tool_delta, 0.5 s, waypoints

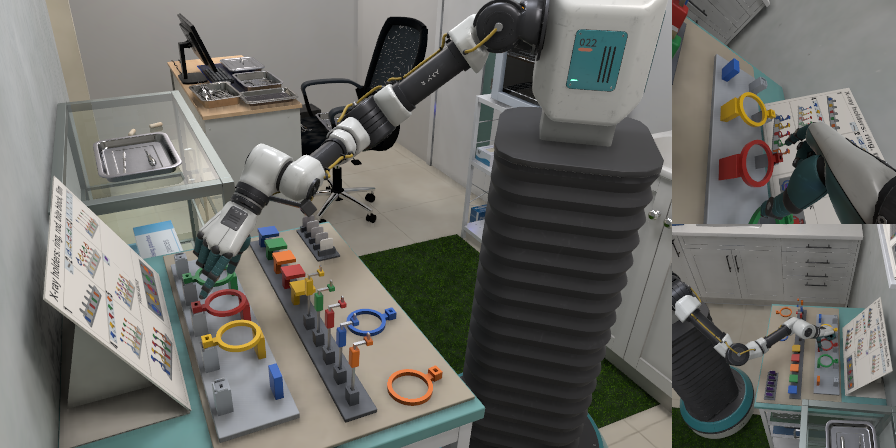R -218 573 848, -37 93 -1, -29 -13 -95, 60, tips 15 -5 124, 15 98 125, 6 43 74, -10 40 66, -22 39 59. Base. Camera 686, 0 48 88, 100 1 0

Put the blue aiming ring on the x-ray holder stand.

R513468487522507567501t500500501i500500500m500500500l500500500 B500500500
